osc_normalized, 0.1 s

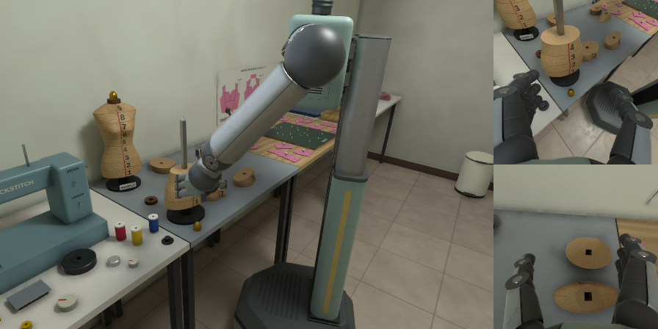R 484 -381 109, 74 -27 -62, -28 -96 9, 126, tips 0 -76 144, 23 74 147, 0 74 146, -23 74 147. L 335 343 202, 32 -75 -57, -92 -39 0, 111, tips 0 65 145, 23 -63 147, 0 -64 146, -23 -64 147. Base. Camera 37 1168 674, 18 -89 -41, -98 -21 5

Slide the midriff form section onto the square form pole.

[0.014, -0.047, -0.036, 0.001, 0.000, -0.097, -1.00, 0.000, 0.000, 0.000, 0.000, 0.000, 0.000, 0.000, 0.000, 0.000, 0.000, 0.000, 0.000, -0.002, -0.003, 0.002, 0.000, 0.000, 0.000, -0.76, 0.000, 0.000, 0.000, 0.000, 0.000, 0.000, 0.000, 0.000, 0.000, 0.000, 0.000, 0.000, 0.000, 0.000, 0.000]
